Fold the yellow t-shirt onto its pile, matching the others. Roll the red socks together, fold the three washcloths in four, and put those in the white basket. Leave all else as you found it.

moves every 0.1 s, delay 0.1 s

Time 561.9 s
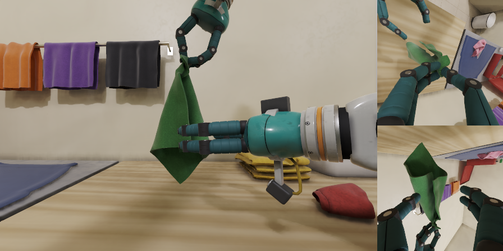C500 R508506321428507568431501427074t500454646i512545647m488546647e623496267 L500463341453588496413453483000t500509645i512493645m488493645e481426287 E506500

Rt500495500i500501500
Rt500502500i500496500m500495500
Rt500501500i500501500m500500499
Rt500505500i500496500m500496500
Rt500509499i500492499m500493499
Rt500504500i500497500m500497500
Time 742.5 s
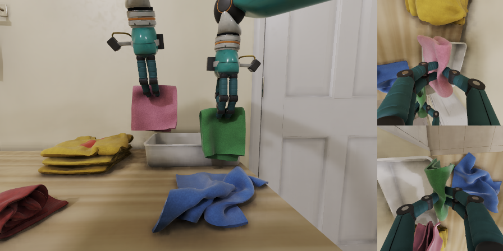C506 R522503357498599515506515401006t500490643i512513647m488512647e580447300 L475488361503590543492457590006t500512644i512489645m488490645e413428291 E500506

R499501502
R499501504
R499502506
R498503508500501499500
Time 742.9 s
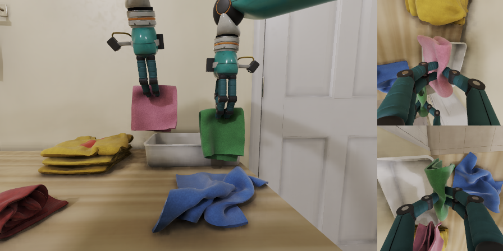C506 R521503358498599515506515401006t500490643i512513647m488512647e579447300 L475488361503590543492457590006t500512644i512489645m488490645e413428291 E500506

R498503509501501499500
R497504510
R498505512501500500500
R498505512
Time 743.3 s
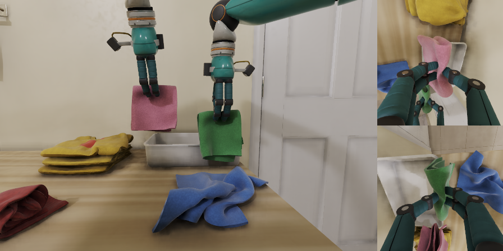C506 R520505362499599516506516401006t500490643i512513647m488512647e576449302 L475488361503590544492457590006t500512644i512489645m488490645e413428291 E500506

R498506511501500500500e493501501
R498506510502500500500
R498506510502500500500
R499508510502500500500
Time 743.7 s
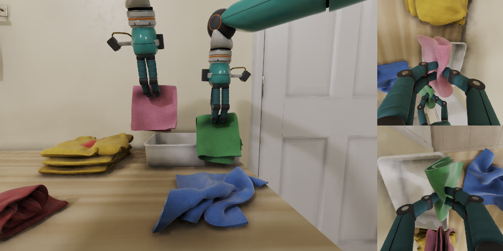C506 R519508367499598518506518402006t500490643i512513647m488512647e572450303 L475488361503590544492457590006t500512644i512489645m488490645e413428291 E500506

R500508509502500500500
R500508509502500500500
R499508509502500500500
R499508508502500500500
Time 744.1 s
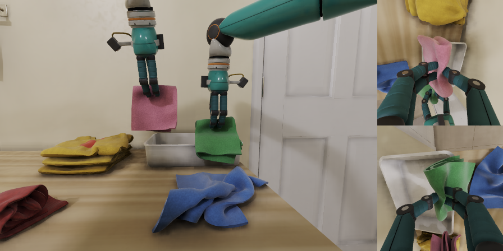C506 R519512371499598520506520402006t500490643i512513647m488512647e570453304 L475488361503590543492457590006t500512644i512489645m488490645e413428291 E500506

R499508508502500500500
R499509509502500500500
R500509509502500500500
R500509508502500501500
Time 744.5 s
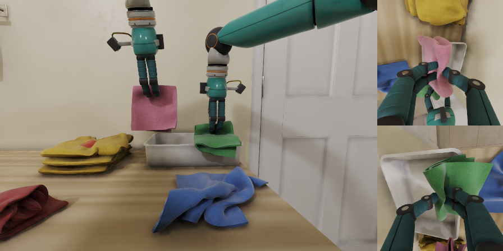C506 R519515375500597523505523403006t500490643i512513647m488512647e568455305 L475488361503590543492457590006t500512644i512489645m488490645e413428291 E500506

R500508508502500501500
R499508508502500500500
R499509508502500500500
R499509508502500500500
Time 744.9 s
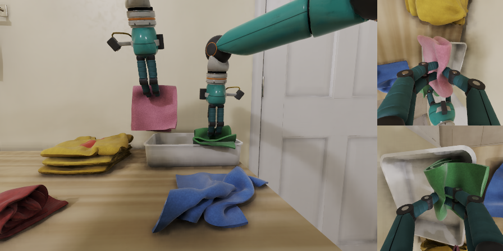C506 R519519379499597526505526404006t500490643i512513647m488512647e567458306 L475488361503590543492457590006t500512644i512489645m488490645e413428291 E500506

R500508508502500500500
R500508508502500500500
R499508508502500500500
R500507507502500500500
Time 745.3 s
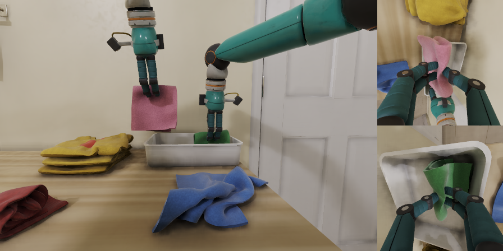C506 R519523382499596528505528404006t500490644i512513647m488512646e565461306 L475488361503590543492457590006t500512644i512489645m488490645e413428291 E500506

R500506506502500500500
R500504505502500500500
R499503504
R499502503
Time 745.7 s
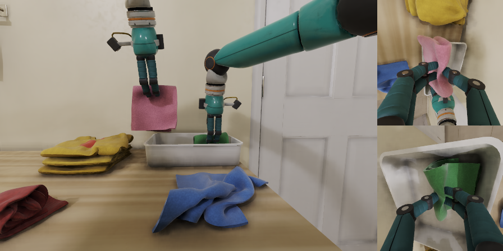C506 R519525385499595531505531405006t500490644i512513647m488512646e563463306 L475488361503590543492457590006t500512644i512489645m488490645e413428291 E500506

R500502502
hold
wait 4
R499501500
R499502500
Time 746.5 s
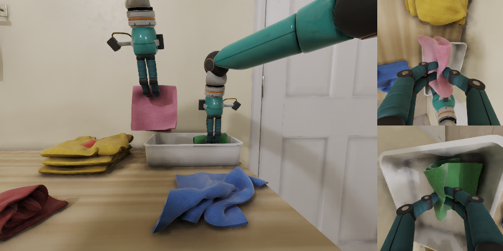C506 R518526386499595531505531405006t500490644i512513647m488512646e562464307 L475488361503590543492457590006t500512644i512489645m488490645e413428291 E500506

R499504500499499500500
R499505500498499500500
R499505499
R499505499499500500500
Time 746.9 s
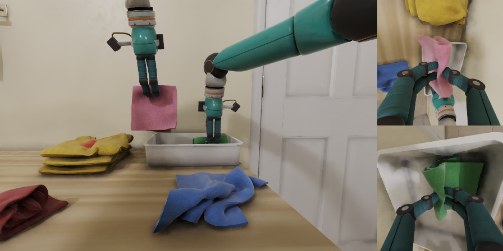C506 R518527386498596530506530405006t500490644i512513647m488512646e561465307 L475488361503590543492457590006t500512644i512489645m488490645e413428291 E500506

R500505500498500500500
R500505500
R500505500499500500500
R500506500499500500500
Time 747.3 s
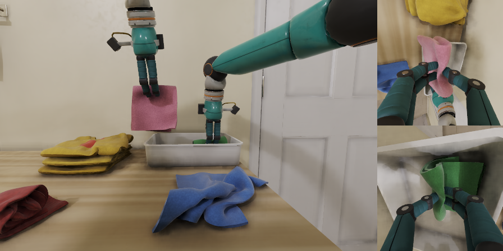C506 R518529386498596528506528404006t500490644i512513647m488512646e560466307 L475488361503590543492457590006t500512644i512489645m488490645e413428291 E500506

R500506500498500500500
R500505499
R500504499
hold
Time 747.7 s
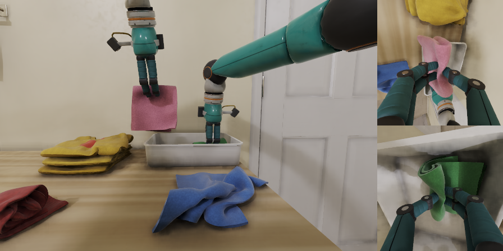C506 R518532385498597526506526404006t500490643i512513647m488512646e558468307 L475488361503590543492457590006t500512644i512489645m488490645e413428291 E500506

hold
hold
R500500501
R500499502
R500498503501500500500
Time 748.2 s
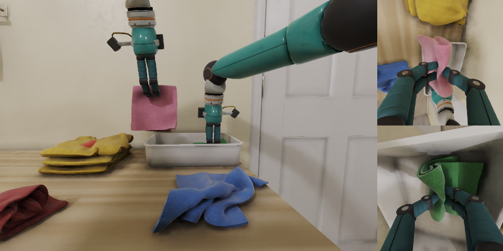C506 R518532385498597526506526404006t500490643i512513647m488512646e558468307 L475488361503590543492457590006t500512644i512489645m488490645e413428291 E500506

R500497505503500500500
R500496506504500500500
R500496507504500500500
R500497508504500500500
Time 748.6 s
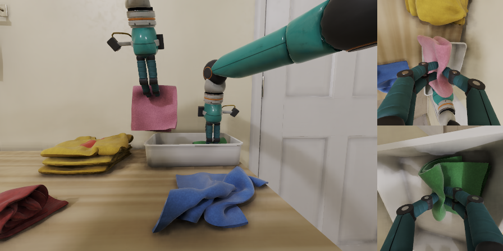C506 R518531387498596529506529404006t500490644i512513647m488512646e558468307 L475488361503590543492457590006t500512644i512489645m488490645e413428291 E500506

R500498507504500500500e500497500
R500499507504500500500e501497499
R500499507505500501500e502497501
R500499508505500501500e502499500
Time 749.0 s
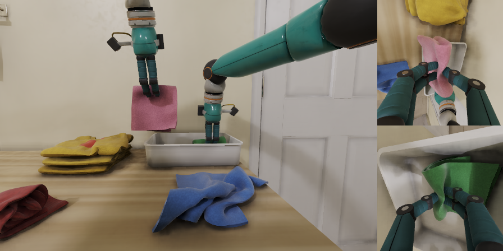C506 R518530391498594535506535406006t500490644i512513646m488512646e558467307 L475488361503590543492457590006t500512644i512489645m488490645e413428291 E500506

R500499508505500500500
R499501507504499500500
R499500507505499500500
R500500507505500500500
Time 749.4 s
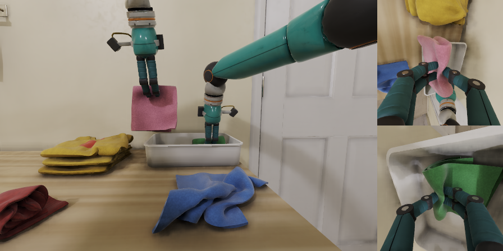C506 R518530394498591541506541409006t500489644i512513646m488512646e558467307 L475488361503590544492457590006t500512644i512489645m488490645e413428291 E500506

R500500506505500501500
R500500506505500501500
R500501507504500500500
R500501506504500500500
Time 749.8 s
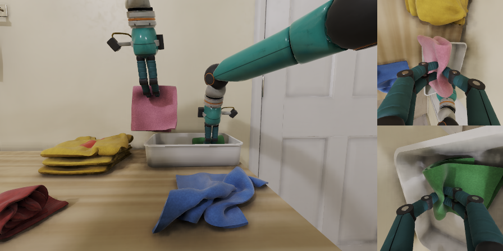C506 R518530397497588548505548412006t500489644i512513646m488512646e560467307 L475488361503590543492457590006t500512644i512489645m488490645e413428291 E500506

R500501505504500500500
R501500504
R500500502501500500500
R499500501
